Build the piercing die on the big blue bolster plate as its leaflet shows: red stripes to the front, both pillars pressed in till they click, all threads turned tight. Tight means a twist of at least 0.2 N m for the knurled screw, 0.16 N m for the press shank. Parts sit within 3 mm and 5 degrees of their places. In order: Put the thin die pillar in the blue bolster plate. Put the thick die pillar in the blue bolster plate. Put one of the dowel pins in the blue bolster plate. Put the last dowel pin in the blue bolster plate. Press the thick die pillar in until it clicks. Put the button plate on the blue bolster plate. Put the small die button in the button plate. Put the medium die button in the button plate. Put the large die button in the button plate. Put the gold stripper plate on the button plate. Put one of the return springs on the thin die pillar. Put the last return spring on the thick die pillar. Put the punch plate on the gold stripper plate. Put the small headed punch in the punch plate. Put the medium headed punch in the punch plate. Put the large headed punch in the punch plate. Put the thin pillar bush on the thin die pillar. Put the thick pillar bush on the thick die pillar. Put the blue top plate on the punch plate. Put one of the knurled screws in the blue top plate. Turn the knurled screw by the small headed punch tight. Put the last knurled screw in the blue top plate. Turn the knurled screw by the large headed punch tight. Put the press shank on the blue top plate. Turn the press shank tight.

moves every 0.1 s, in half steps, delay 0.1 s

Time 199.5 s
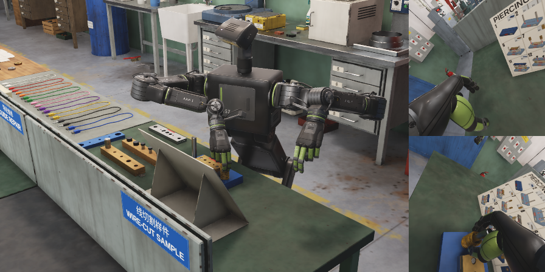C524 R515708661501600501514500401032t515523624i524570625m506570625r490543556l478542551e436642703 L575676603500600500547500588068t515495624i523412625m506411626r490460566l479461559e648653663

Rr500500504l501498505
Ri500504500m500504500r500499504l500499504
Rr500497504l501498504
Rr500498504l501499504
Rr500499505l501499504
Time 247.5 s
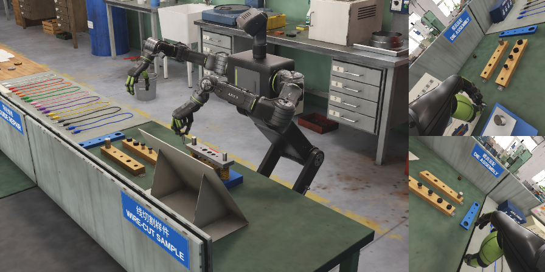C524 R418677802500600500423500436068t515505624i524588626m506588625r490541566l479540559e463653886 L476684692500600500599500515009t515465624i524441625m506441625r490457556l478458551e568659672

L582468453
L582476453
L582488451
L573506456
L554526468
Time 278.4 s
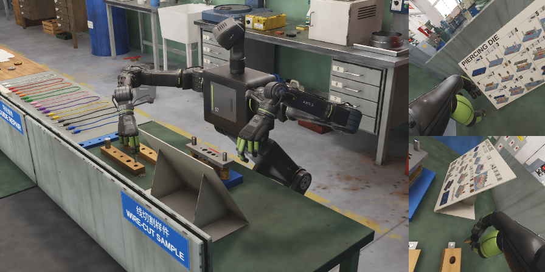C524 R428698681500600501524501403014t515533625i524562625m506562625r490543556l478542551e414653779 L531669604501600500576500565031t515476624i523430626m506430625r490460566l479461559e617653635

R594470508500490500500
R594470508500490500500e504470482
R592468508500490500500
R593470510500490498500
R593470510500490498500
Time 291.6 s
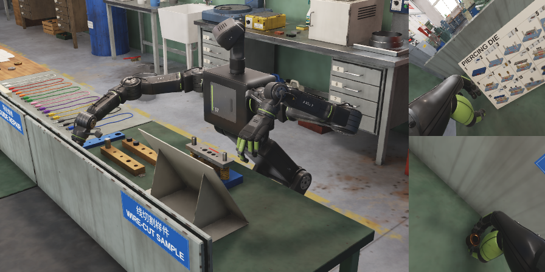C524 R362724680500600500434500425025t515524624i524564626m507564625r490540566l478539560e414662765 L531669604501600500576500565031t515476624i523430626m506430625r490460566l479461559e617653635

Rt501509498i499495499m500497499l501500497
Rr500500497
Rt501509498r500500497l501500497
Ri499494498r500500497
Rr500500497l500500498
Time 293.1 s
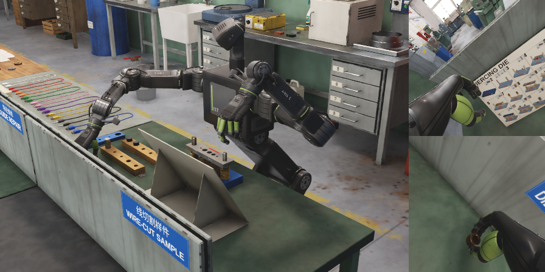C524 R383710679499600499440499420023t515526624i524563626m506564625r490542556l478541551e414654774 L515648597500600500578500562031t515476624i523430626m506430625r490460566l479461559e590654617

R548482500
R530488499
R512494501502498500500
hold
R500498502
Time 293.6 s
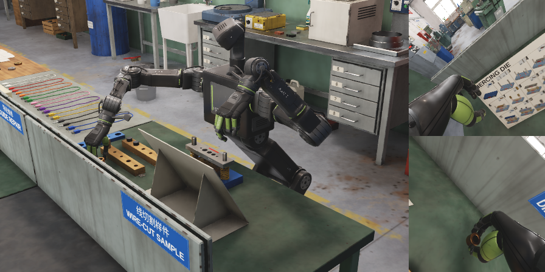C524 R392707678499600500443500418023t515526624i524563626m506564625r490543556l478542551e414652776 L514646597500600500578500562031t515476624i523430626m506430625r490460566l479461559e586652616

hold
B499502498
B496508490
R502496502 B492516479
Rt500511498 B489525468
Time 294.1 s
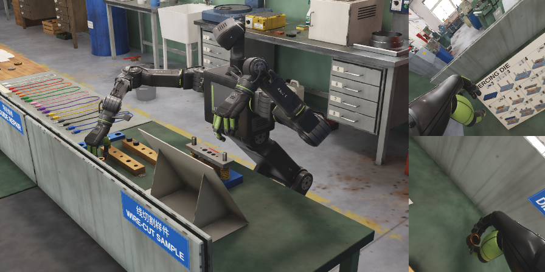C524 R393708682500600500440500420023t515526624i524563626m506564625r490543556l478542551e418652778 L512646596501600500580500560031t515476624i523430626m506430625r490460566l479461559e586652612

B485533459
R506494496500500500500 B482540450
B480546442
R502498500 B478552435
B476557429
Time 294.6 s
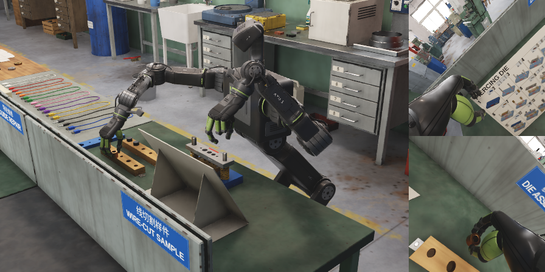C524 R404707696500600500427500431023t514525624i524563626m506564625r490543556l478542551e441652785 L507646591500600499589500545031t515476624i523430626m506430625r490460566l479461559e582652597

B475560425
B475561423
B475562422
B474562422
B475560425
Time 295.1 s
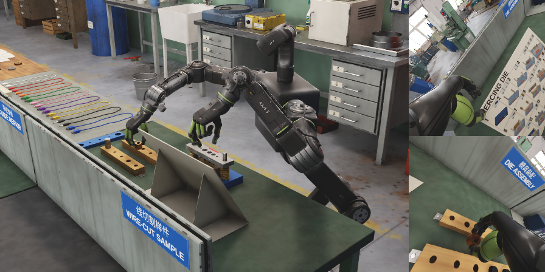C524 R427707715500600500411500455023t514525624i524563625m506564625r490543556l478542551e488652790 L495646585500600500598500517031t515476624i523430626m506430625r490460566l479461559e569652570

B476557429
B478553434
B480548440
B482541448
B485534457
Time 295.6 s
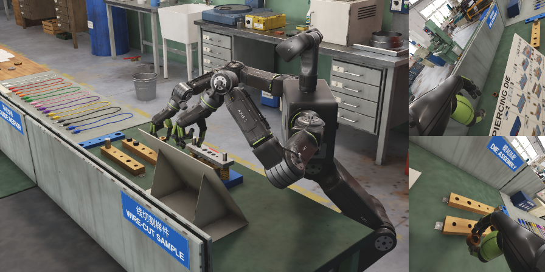C524 R451707726500600500402500479023t514525624i524563625m506564625r490543556l478542551e530652783 L484646582500600500600500492031t515476624i523430626m506430625r490460566l479461559e551652549

B488526467
B491518477
B495509488
hold
hold
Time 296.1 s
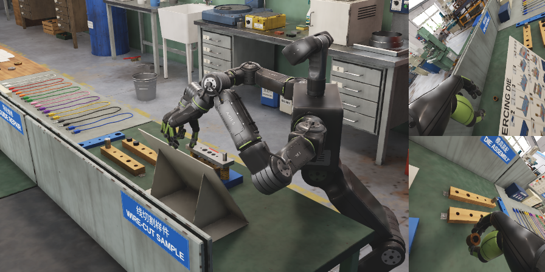C524 R461707728500600500401500489023t514525624i524563625m506564625r490543556l478542551e548652777 L480646583500600500598500482031t515476624i523430626m506430625r490460566l479461559e541652542

hold
hold
hold
hold
Rt502512497i499492498
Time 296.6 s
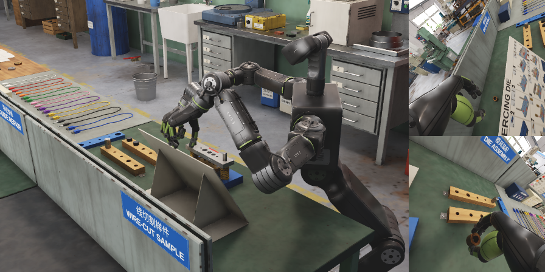C524 R460707728500600500401500488023t514525624i524563625m506564625r490543556l478542551e548652777 L480646583500600500598500483031t515476624i523430626m506430625r490460566l479461559e542652542

hold
hold
hold
R504472499500498500500
R510446493500496500500
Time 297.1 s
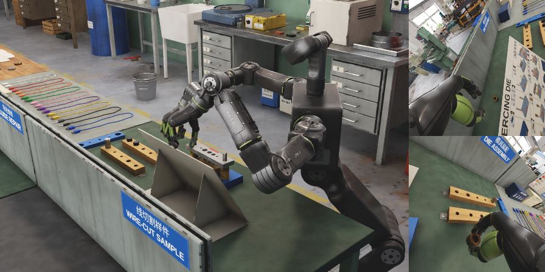C524 R461707729500600500401500488023t514526624i524563626m506564625r490543556l478542551e548652777 L480646583500600500598500483031t515476624i523430626m506430625r490460566l479461559e542652542

R522424479500494500500
R535416461500492500500
R548424443500490500500e504460496
R559442431500490500500e502464493
R564460423500488500500e497470489
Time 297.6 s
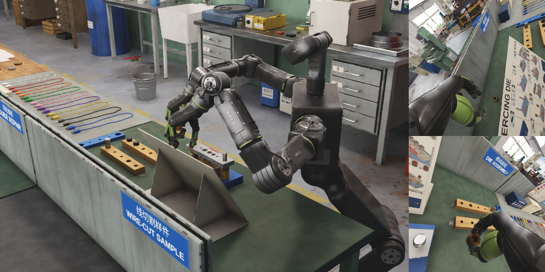C524 R470687716500600500402500480023t514526624i524563626m506564625r490543556l478542551e549642776 L480646583500600500598500483031t515476624i523430626m506430625r490460566l479461559e542652541

R567476420500486500500
R569486418499488499500
R570490417499488499500
R570492417500486500500
R570492417500486500500
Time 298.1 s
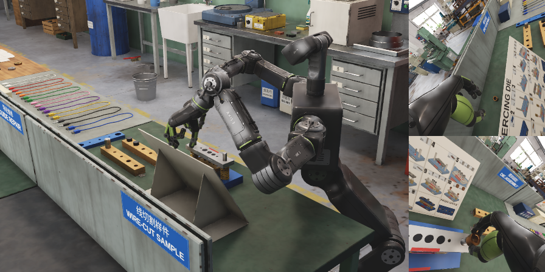C524 R489683693499600500405499468023t514526624i524563626m506564625r490543556l478542551e546637771 L480646583500600500598500483031t515476624i523430626m506430625r490460566l479461559e542652542

R570492417499488499500e474476461
R570494417499488499500e472474453
R569496416500486500500e469474444
R569500418500486500500
R560504430500490500500
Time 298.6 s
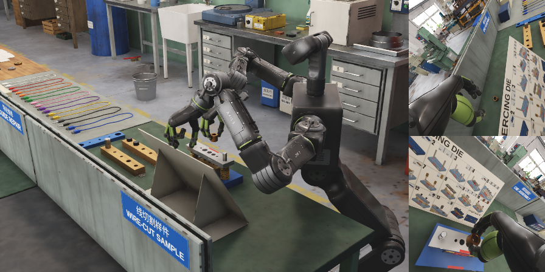C524 R508682669500600500410500457023t514526624i524563626m506564625r490543556l478542551e538630758 L480646583500600500598500483031t515476624i523430626m506430625r490460566l479461559e542652542

R548510443500492500500
R532514464499494499500
R519514482499496499500m501497499
R509508495
hold
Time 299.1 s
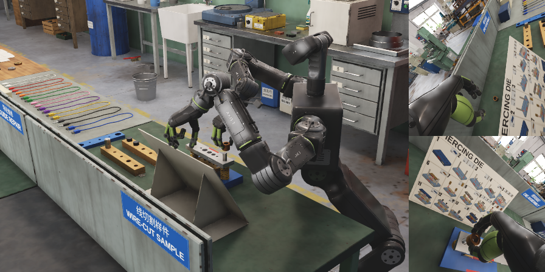C524 R515685660500600500412500453023t514526624i524563626m507564625r490543556l478542551e534630750 L480646583500600500598500483031t515476624i523430626m506430625r490460566l479461559e542652542

hold
hold
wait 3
R500498503
R497502500
R497504500497500500500
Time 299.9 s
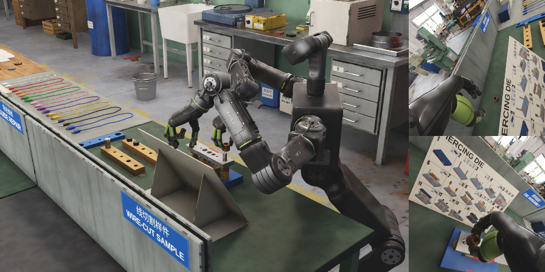C524 R515686660500600500412500453023t514526624i524563626m507564625r490543556l478542551e533630750 L480646583500600500598500483031t515476624i523430626m506430625r490460566l479461559e542652542

R497506500
R499506501
R501506501
R503508503t503512497m499496499
R503508503
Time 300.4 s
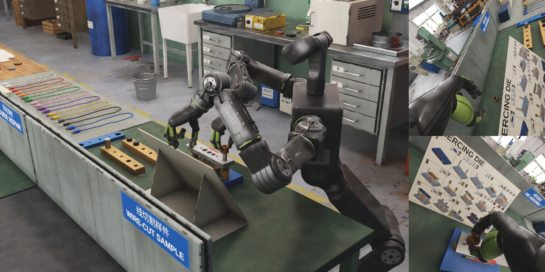C524 R514688659500600499412500453023t515526624i524563626m507564625r490543556l478542551e533632750 L480646583500600500598500483031t515476624i523430626m506430625r490460566l479461559e542652542

R501508501
R501508501
R504508502
R504506502
R501506501
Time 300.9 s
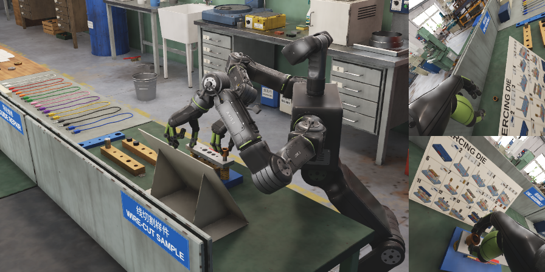C524 R514691659500600499412500453023t515526624i524563626m506564625r490543556l478542551e532634750 L480646583500600500598500483031t515476624i523430626m506430625r490460566l479461559e542652542

R501508501
R503508503
R503508503
R501508501
R503508500t501511497i498491497e499500499
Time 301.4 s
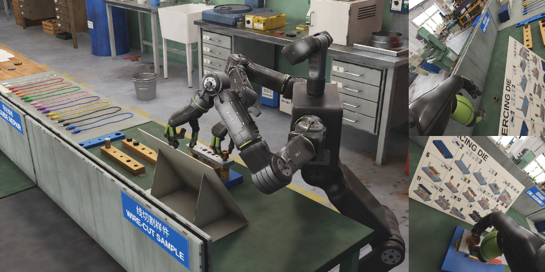C524 R514694660500600499412500453023t516526624i524563626m506564625r490543556l478542551e531635750 L480646583500600500598500483031t515476624i523430626m506430625r490460566l479461559e542652542

R504508502e499500499
R503506503e499502499
R503506503
hold
hold
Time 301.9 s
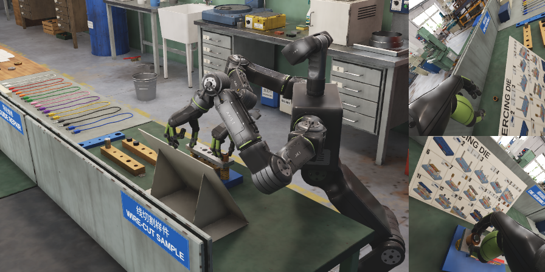C524 R514696660500600499412500453023t515525624i523563626m506564625r490543556l478542551e531636749 L480646583500600500598500483031t515476624i523430626m506430625r490460566l479461559e542652542

hold
Rt500507499i499495499m500498499
Rt500501500i500499500m500499500
Rt500498500i500502500m500502500
Rt500496500i500504500m500504500
Rt500491500i500512500m500512500r500499502l500499501
Rt500493500i500511499r500498504l500499504
Rt500498500i500507499m500506500r500499503l500499503
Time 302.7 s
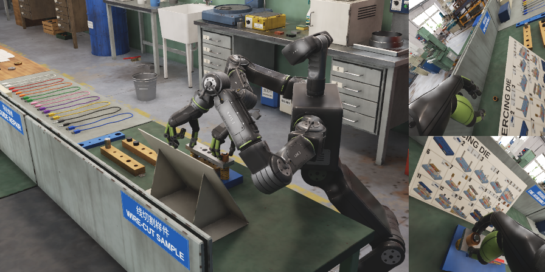C524 R514696660500600499412500453042t515517624i523574626m506574625r490542558l478541552e531636749 L480646583500600500598500483031t515476624i523430626m506430625r490460566l479461559e542652542

Ri500501500r500499506l501499505
hold
Rr500499505l500500503
Rr500500502l500500502
Rr500500502
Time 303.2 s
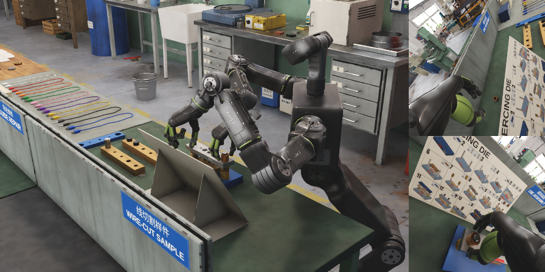C524 R514696660500600499412500453042t515518624i523575626m506575625r490540565l478540558e531636749 L480646583500600500598500483031t515476624i523430626m506430625r490460566l479461559e542652542

hold
R501486501l501500501 L497502500500504500500t500508500i500492500m500492500
R501464501 L487514495500512500500
R501450521500504500500l500499501 L475528491500520500500t500507500
R501452559500510500500 L462538486500528500500
R502462592500514500500 L457546486501534501500m500499500
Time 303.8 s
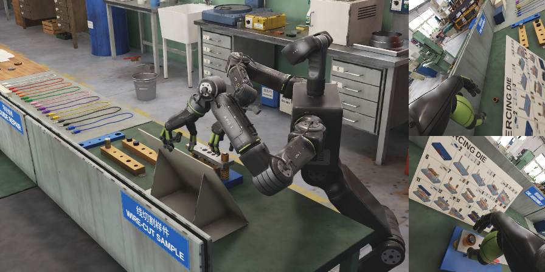C524 R514690661500600499411500454042t515518624i523575626m506575625r490540566l479539559e533633751 L477650582500600500597500474046t515484624i523423626m506422625r490460566l479461559e542654541

R501474606499516499500e561496588 L456550489501534501500
R500484608499518499500e567502585 L459554489499534501500
R498486609500518500500e573512580 L462558492499536501500
R500490608503516500500e577516576 L466562493501536501500
R500490608501518499500 L472566496501534501500
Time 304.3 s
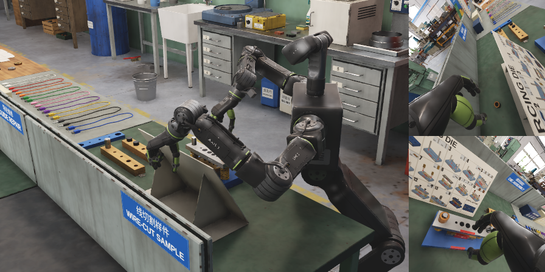C524 R513683692500600498405499469042t515518624i523575626m506575625r490540566l478539560e555634779 L463667578500600500581500441048t515485624i523422626m506422625r490460566l479461559e541660542

R500490608500518500500 L476568501499534501500
R498490609500518500500 L476570504499536501500
R498492609501518499500 L477570502499536501500
R498490609501518499500 L479572504500534500500
R498490609501516501500 L484576507500530500500
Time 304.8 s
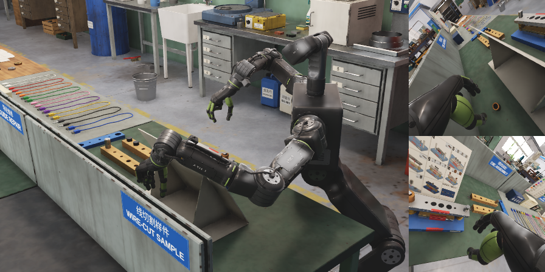C524 R512681722500600498401500486042t515518624i523575626m506575625r490540566l478539560e579643793 L456687578500600500557500418048t515485624i523422626m506422625r490460566l479461559e535666546

R500492608501516501500 L490586507499518501500
R498492609500518500500 L494588508499508501500
R500490608501518499500 L498578510500506500500e504518502
R500490608501518499500 L503562509e503514500
R497490607500518500500 L503544506
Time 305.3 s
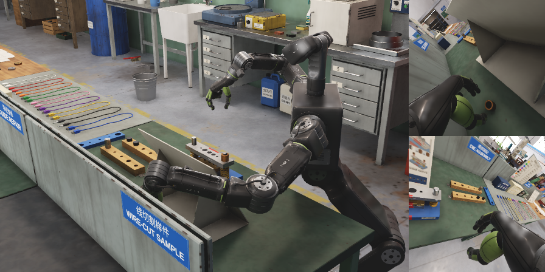C524 R511679749500600499400500501042t515518624i523575626m506575625r490540566l478539560e594649797 L453708580501600500545500411048t515485624i523422626m506422625r490460566l479461559e534672548

R497492602501516501500 L503526506
R499492589501514501500
R501492571500512500500
R501494548501510499500 L501498499
R501496527
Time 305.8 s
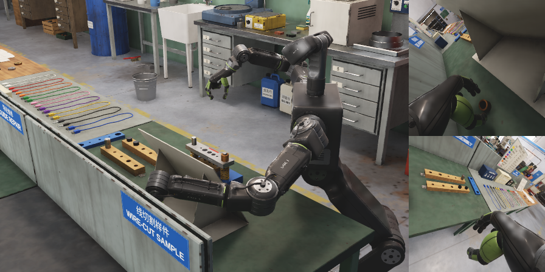C524 R511677776500600499401500516042t515518624i523575626m506575625r490540566l478539560e603653797 L454715581500600500545500411048t515485624i523422626m506422625r490460566l479461559e535674548

R500498511501502501500
R501498501
hold
hold
hold
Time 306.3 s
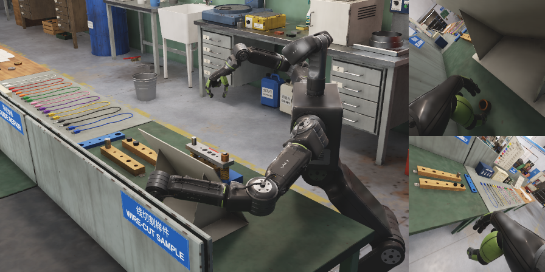C524 R510677778500600499402500518042t515518624i523575626m506575625r490540566l478539560e604653797 L454715581500600500545500411048t515485624i523422626m506422625r490460566l479461559e535674548

hold
R501498499 L501496499
R503498497
R503498497 L501498499
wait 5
L503504500500502500500
L501512501
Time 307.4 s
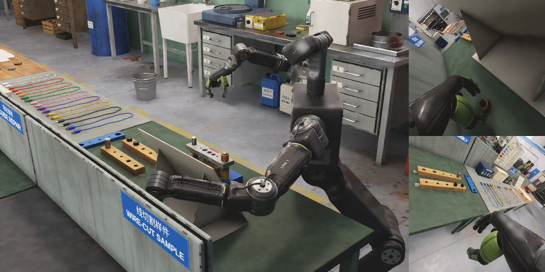C524 R510677778500600499402500518042t515518624i523575626m506575625r490540566l478539560e604653797 L454715581500600500544500410048t515485624i523422626m506422625r490460566l479461559e535674548

L499520501
L500524500500500503500
L500524500
L501520499
L503514500
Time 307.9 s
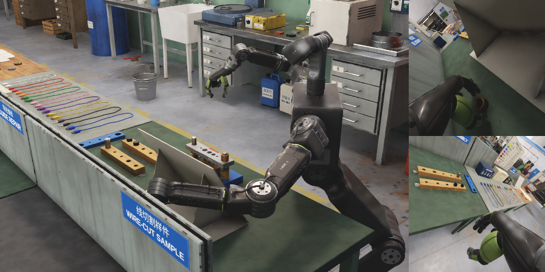C524 R510677778500600499402500518042t515518624i523575626m506575625r490540566l478539560e604653797 L453722581499600500544500410048t515485624i523422626m506422625r490460566l479461559e535676548

L501508501
hold
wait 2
Lt500495500i500505500m500505500
hold
Lt500495500i500505500m500505500
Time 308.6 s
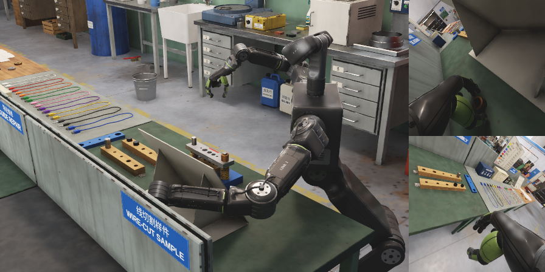C524 R510677778500600499402500518042t515518624i523575626m506575625r490540566l478539560e604653797 L453723581499600500544500410043t515483624i523425626m506424625r490460566l479461559e535677549

Lt500496500i500506500m500505500
Lt500496500i500506500m500505500
Lt500496500i500506500m500505500
Lt500496500i500506500m500505500
Lt500496500i500506500m500505500
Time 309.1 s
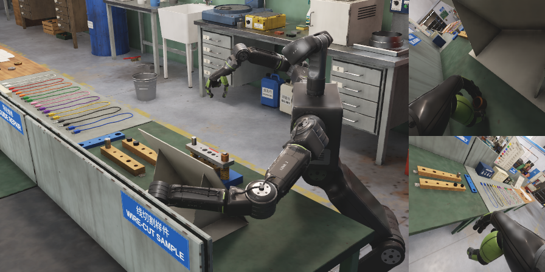C524 R510677778500600499402500518042t515518624i523575626m506575625r490540566l478539560e604653797 L453723581499600500544500410030t515477624i523433626m506431625r490460566l479461559e535677549

Lt500496500i500504500m500505500
Lt500501500i500500499m500503500
Lt500495499i500504499m500502499r500500499
Lt501490497i499506498m500503498r500500497l500500498
Lt501490498i499505499l501500497
Lr500500497
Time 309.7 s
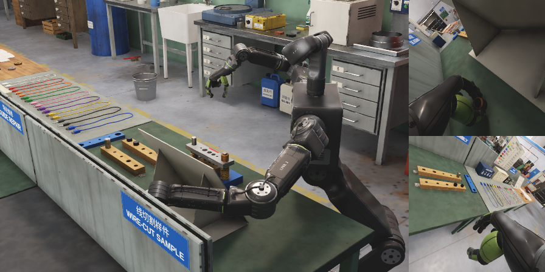C524 R510677778500600499402500518042t515518624i523575626m506575625r490540566l478539560e604653797 L453723581499600500544500410024t515475624i524437625m506436625r490460564l478461558e535677549

Lr500500497l501499497
Lt501491498r500500497
Li499505499r500500497l500500498
Lt501490498m500504499r500500497l500500498
Ll500500498
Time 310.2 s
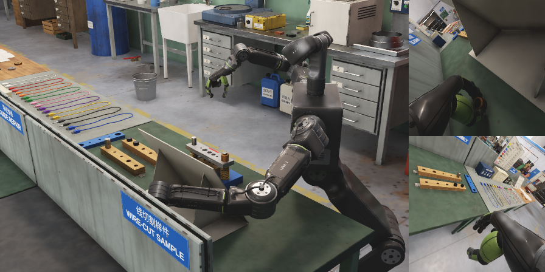C524 R510677778500600499402500518042t515518624i523575626m506575625r490540566l478539560e604653797 L453723581499600500544500410024t515475624i524437626m506435625r490460560l479460554e535677549

L503486497r500499497l500499498
L503464497i499506498l500499498
L504438493t501490498
L506416489m499505498r499499499l500499499
L507404485500498497500t501488497
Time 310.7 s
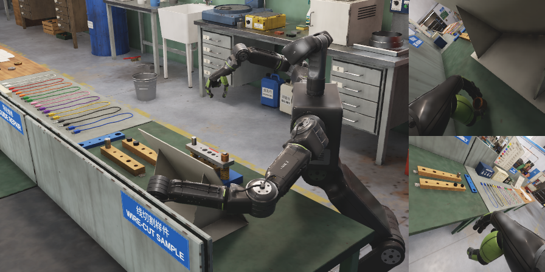C524 R510677778500600499402500518042t515518624i523575626m506575625r490540566l478539560e604653797 L453714580499600500544500410023t515475624i524437626m507435625r490459557l478459551e535673548

L509402486r499498499
L510404488500494500500i499506498
L512404489500488500500i499507498e502464493
L514402492500486500500
L516402496500482500500
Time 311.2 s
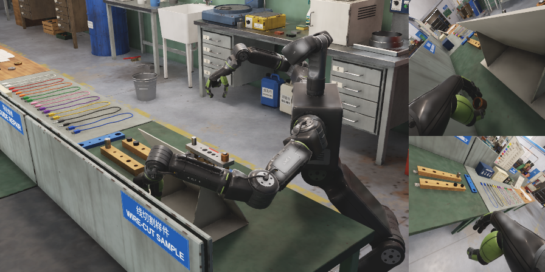C524 R510677778500600499402500518042t515518624i523575626m506575625r490540566l478539560e604653797 L455690577500600500549500413023t515474624i523437625m506436625r490457556l478458551e535666547

L518404499500480500500
L520404503500480500500
L524406511500478500500
L531410521500478500500
L533416526500480500500
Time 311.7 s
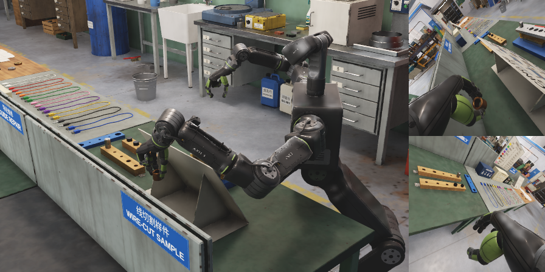C524 R510677778500600499402500518042t515518624i523575626m506575625r490540566l478539560e604653797 L461662577500600500566500425023t515474624i524437625m506436625r490457556l478458551e534657546

L533422532500482500500e493472507
L529436531501484499500e493470507
L522452523501488499500
L514472515500494500500
L507488504
